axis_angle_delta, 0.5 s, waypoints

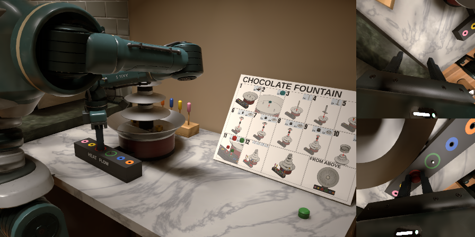R 275 -4 65, 1 -1 -100, -56 -83 0, 25. L 409 280 212, 4 -8 -100, -86 -50 1, 64. Base. Camera -318 -814 487, 73 60 -32, 64 -77 1

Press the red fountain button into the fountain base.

right position: 0.0 -0.1 0.2; rotation: -0.59 0.80 -0.08 0.4; gripper: 4.6
left position: 0.0 0.0 0.1
base: 0.0 0.0 0.0
